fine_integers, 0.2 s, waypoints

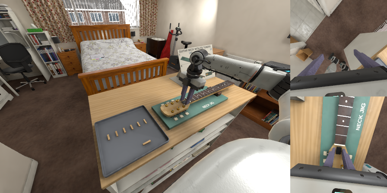R 405 -502 65, 0 0 -100, -100 8 0, 29. L 439 322 202, 0 0 -100, 74 -68 0, 128. Base. Camera 142 -47 466, 66 -42 -62, -54 -84 0
40526,-50183,6461,-21246,23128,-23,2882,43947,32172,20161,-28744,-12649,77,12800,0,0,0

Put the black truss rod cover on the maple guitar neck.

40508,-50207,6936,-21239,23119,-32,2882,43945,32176,20161,-28746,-12649,76,12800,0,-2,0
